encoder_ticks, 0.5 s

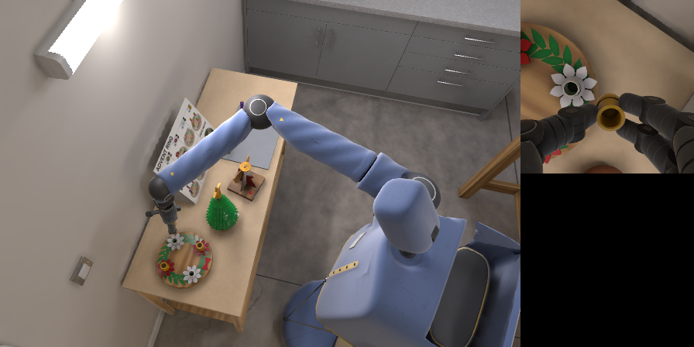R joints 97 4 -113 78 -66 7 -151, 849 136 132, 8 3 -100, 72 -70 4, 18, tips 0 -20 176, 15 21 177, -15 20 178. Torso joints 819. Base. Camera 244 424 1576, 25 -42 -87, -85 -52 1
3152,2091,765,2931,1292,2129,331,18,0,-20,176,15,21,177,-15,20,178,819,0,0,2048

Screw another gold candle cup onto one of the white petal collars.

3132,2040,766,2906,1265,2162,345,3,0,-13,173,15,14,176,-15,13,176,819,0,0,2048
